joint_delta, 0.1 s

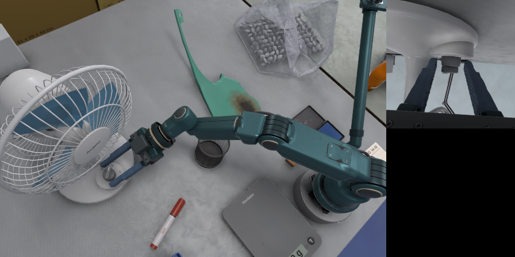R joints 14 75 57 -88 -43 58, 564 25 53, 71 53 -47, -60 80 0, 45. Camera 406 191 710, -5 -44 -90, -99 -11 10

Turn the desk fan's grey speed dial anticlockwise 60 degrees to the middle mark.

R505487515490498506500
